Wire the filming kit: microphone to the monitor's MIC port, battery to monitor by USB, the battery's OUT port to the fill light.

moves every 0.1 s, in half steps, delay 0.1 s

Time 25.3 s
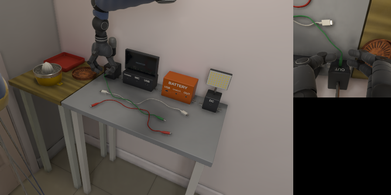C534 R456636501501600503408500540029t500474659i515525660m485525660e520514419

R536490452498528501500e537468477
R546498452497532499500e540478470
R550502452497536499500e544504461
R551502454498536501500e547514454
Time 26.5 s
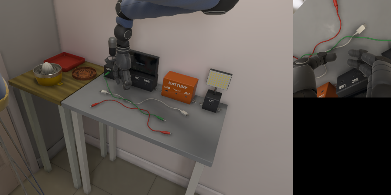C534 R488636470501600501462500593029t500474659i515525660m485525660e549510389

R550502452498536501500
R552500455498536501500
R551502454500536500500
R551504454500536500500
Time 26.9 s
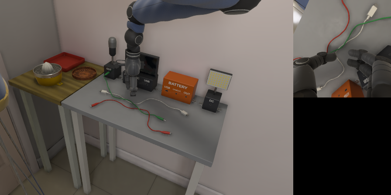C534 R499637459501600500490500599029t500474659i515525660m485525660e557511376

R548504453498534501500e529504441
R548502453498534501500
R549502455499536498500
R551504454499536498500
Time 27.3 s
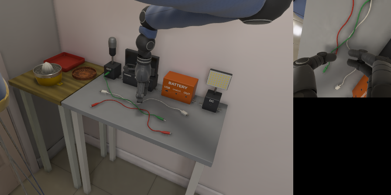C534 R510638450500600500513500599029t500474659i515525660m485525660e562511366

R552502455500536500500
R549504457500534500500e521504440
R543510459500528500500e516504447
R535518466500522500500e512510455
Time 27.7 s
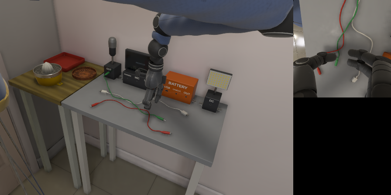C534 R523640439500600500542500591029t500474659i515525660m485525660e568513350

R528524473500518500500
R519522481500512500500
R510514489
R504506495
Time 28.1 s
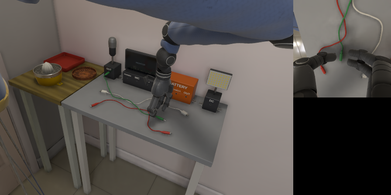C534 R529645434499600500552500585029t500474659i515525660m485525660e569516344

R499502498
hold
hold
hold
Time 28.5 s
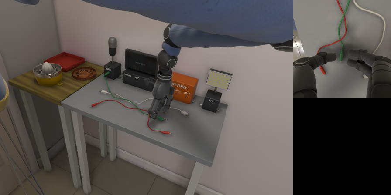C534 R529646433500600500552500585029t500474659i515525660m485525660e569516344

hold
R497498502500502500500
R496502505
R493504504
R492506503499502498500
R492506503
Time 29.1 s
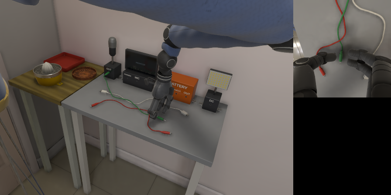C534 R528647434500600500553500585029t500474659i515525660m485525660e568517345

R492506503500502500500
R492506503
R494506502502502499500
R497506499
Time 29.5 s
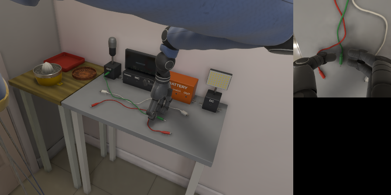C534 R527649435500600500555501584029t500474659i515525660m485525660e568519346

R497506499
R497508499
R497508499
R497506499
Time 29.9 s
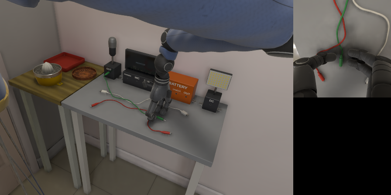C534 R527651435500600500555500584029t500474659i515525660m485525660e567520346

R497504499
R497504499
R497496499
hold
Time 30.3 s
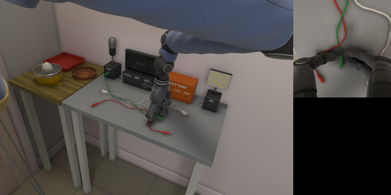C534 R527652435500600500555500583028t500474659i515524660m485524660e567521346

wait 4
R497498499
R499500498
hold
hold
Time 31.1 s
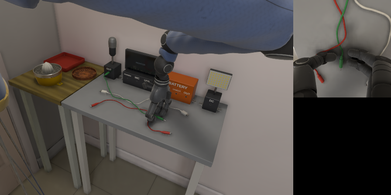C534 R527652435500600500555500584028t500474659i515525660m485525660e567521346

hold
Rt500506500i500495500m500495500
hold
Ri500495500
Rt500503500i500495500m500495500
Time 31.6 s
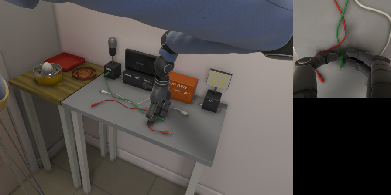C534 R527652435500600500555500583019t500479658i515520660m485520660e567521346

Rt500502500i500495500m500495500
Rt500502500i500495500
Rt500503500i500495500m500495500
Rt500504500i500495500m500495500
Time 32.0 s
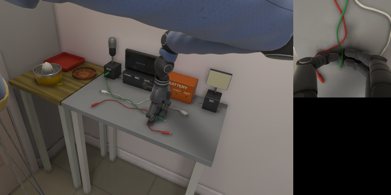C534 R527652435500600500555500584011t500481658i515514660m485515660e567521346

Rt500504500i500495500
Rt500504500i500495500m500496500
Rt500504500i500495500m500496500
Rt500499500i500495500m500501500
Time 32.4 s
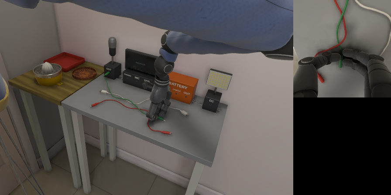C534 R527652435500600500555500584002t500485659i515510660m485511660e567521346

Ri500495500m500501500
Ri500494500
Rt500502499i500499499m500498499
Rt500505498i500499498m500497499
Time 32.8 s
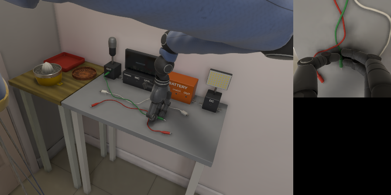C534 R527652435500600500555500583003t500483659i515506660m485512660e567521346

R497496499
R497492499
R497482499
R497472502
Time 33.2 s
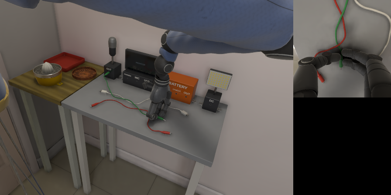C534 R527651435500600500555500583002t500485658i515508660m485511660e568520345

R497464502
R497462499
R497468499i500497499m500497499
Rt500504499
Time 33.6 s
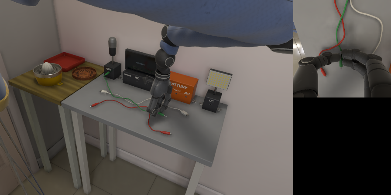C534 R527644435500600500555500583001t500486658i515507660m485511660e569517344

Rt500504498m500496498
Rt500505497i500496498
Rt500505497i500495498m500495498
R497496499t500506497
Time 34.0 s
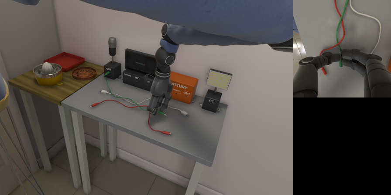C534 R527644435500600500555500583000t500486659i515506660m485511660e569517345

R495492503500498500500i500495497m500494497
R489486509500494500500t500507496i500494497
R480476520499486498500t500508496m500493497
R471466533499478498500t500508495e492478540
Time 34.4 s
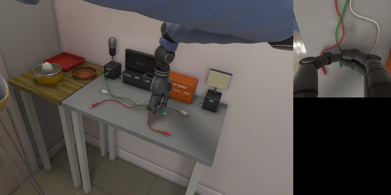C534 R525641437500600500550500586000t500486659i515506660m485510660e568515347

R465464538500472500500t500509495i500493496e489476547
R466470536498468501500m500492496
R471482530497466499500
R475490528500466500500
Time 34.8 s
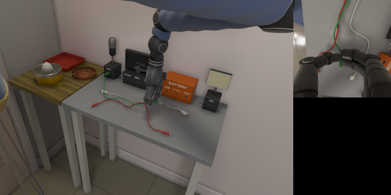C534 R519636444500600499532501595000t500487659i515505660m485510660e566511355

R476496525502466499500
R477498524502466499500
R477496524500466500500e486494535
R476496525500466500500e486490535
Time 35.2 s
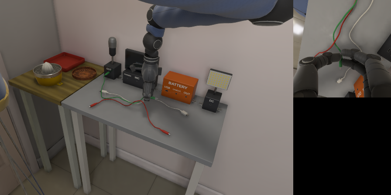C534 R514635450501600500503500600000t500487659i515505660m485510660e563509364

R476498525502466499500
R476498522502466499500
R476496522500466500500
R477496524500466500500
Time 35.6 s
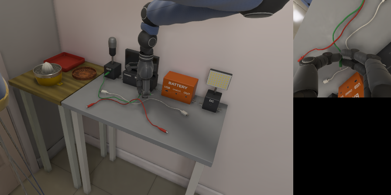C534 R509635455501600500476500597000t500487659i515505660m485510660e560508371

R477498527502466499500
R476498525501466497500
R476496522499466498500e484492531
R476496522500466500500e484486531
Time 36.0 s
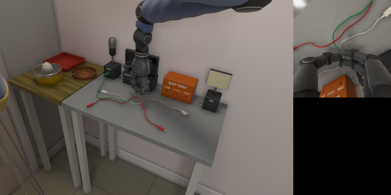C534 R505635461502600500452501588000t500487659i515505660m485510660e557506378

R477498524502466499500
R476498525502466499500
R477498524500468500500
R477496524500468500500
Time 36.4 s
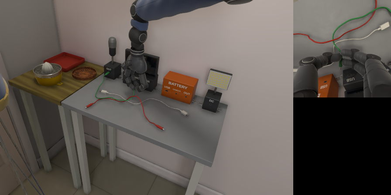C534 R500635466502600501431500572000t500487659i515505660m485510660e553504385

R478500526502468499500
R479504527502470499500
R482512528500474500500
R487520532500480500500
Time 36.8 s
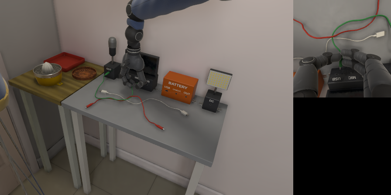C534 R496637472502600502416500555000t500487659i515505660m485510660e549504391

R488524534502484499500
R491524531502488499500e480510524
R493520526502490499500
R495512518502494499500
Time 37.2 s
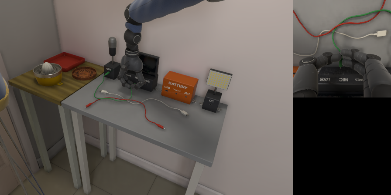C534 R495643479502600502411500546000t500487659i515505660m485510660e544506397

R496506509
R497502502500498500500
hold
hold
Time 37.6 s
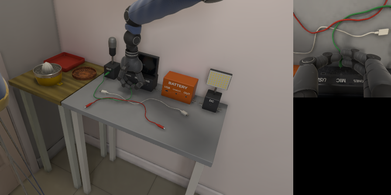C534 R494644480502600502410500544000t500487659i515505660m485510660e543507398

R498496501
R498496504
R499498506500498500500
R500498507500496500500
R501496509502496499500
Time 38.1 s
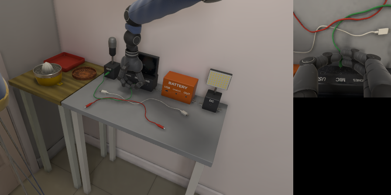C534 R495644481501600502410500543000t500487659i515505660m485510660e543507398

R501494509
R501496509
R501496509500498500500
R500496507
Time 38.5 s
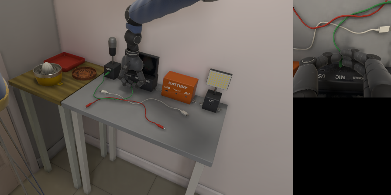C534 R495643484502600503409500542000t500487659i515505660m485510660e542507399

R500498507
R501498509
R503498508
R503496508
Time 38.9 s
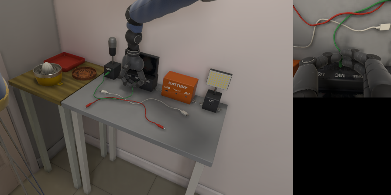C534 R496643485502600503409500541000t500487659i515505660m485510660e542507399

R501496509
R501498509
R502498511
R502496511
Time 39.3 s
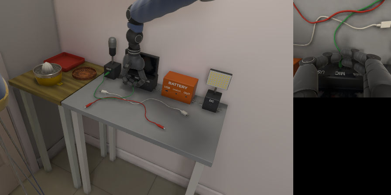C534 R497644486502600503409500541000t500487659i515505660m485510660e541507400

R503496512
R504496514
R503496517
R503498517
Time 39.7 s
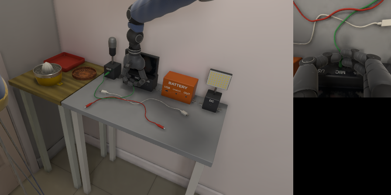C534 R497643487502600503409500541000t500487659i515505660m485510660e540507401

R506498517
R498498501
hold
hold
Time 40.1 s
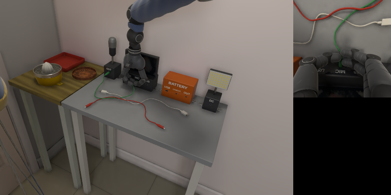C534 R497643488502600503409500541000t500487659i515505660m485510660e541507401

hold
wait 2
R496498500
R495498496
hold
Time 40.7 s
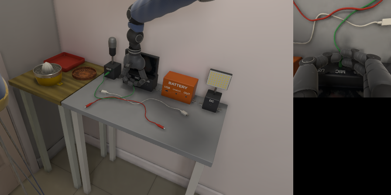C534 R497643488502600503409500541000t500487659i515505660m485510660e541507400

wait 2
Rt500508496i500496497m500494497
R496498498t500500498i500505499m500502498
Rt500492500i500515500m500510500
Rt500488501i500517500m500513500
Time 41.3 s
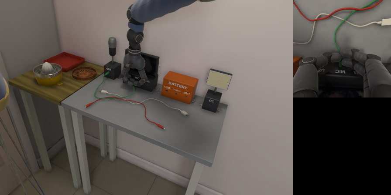C534 R497643488502600503409500541000t500486658i515508660m485511659e541507400

Rt500489501i500514501m500512501
Rt500494500m500506500
hold
hold
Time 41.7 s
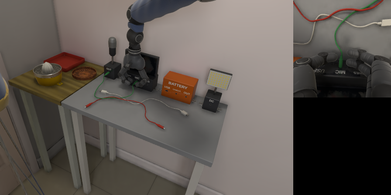C534 R497643487502600503409500541026t500475659i515523660m485523660e541507400

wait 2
R497494499
R495488496
R491478489
R487466480
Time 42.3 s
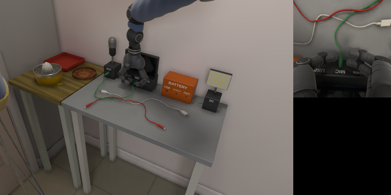C534 R497642487502600503409500541026t500474659i515524660m485523660e542506399

R485460472500494500500
R482464471500488500500
R478476476498480501500
R477490486498472501500e495486508
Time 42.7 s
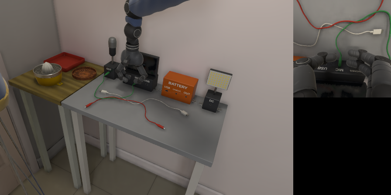C534 R493635481501600504406500535026t500474659i515524660m485523660e545501396

R480498494498468501500
R480502498500466500500
R479504497500466500500
R481502496499466498500
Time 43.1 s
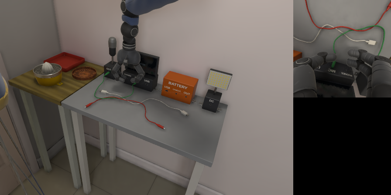C534 R489635480500600503401500511026t500474659i515524660m485523660e543499398

R481502496499466498500
R481502496498464501500
R482502497498464501500e490490514
R482502497500466500500e487488517
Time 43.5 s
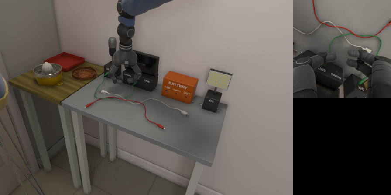C534 R486636479500600503401500487026t500474659i515524660m485523660e542498400

R480502498500466500500
R480502498500466500500
R481504496500466500500
R482502497499466498500
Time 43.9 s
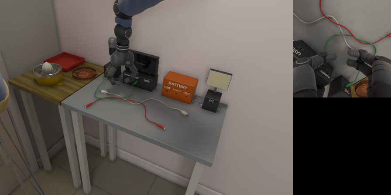C534 R482637478499600502409500458026t500474659i515524660m485523660e539495404

R480502498499466498500
R479502497500466500500
R481502496500464500500e488490515
R482502497500464500500
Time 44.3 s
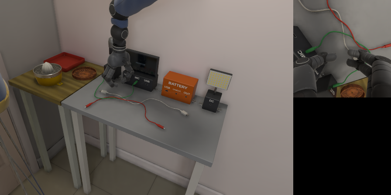C534 R478638478499600501423500436026t500474659i515524660m485523660e536492407

R480504498499466498500
R481506496499466498500
R480502498500466500500
R480502498500466500500
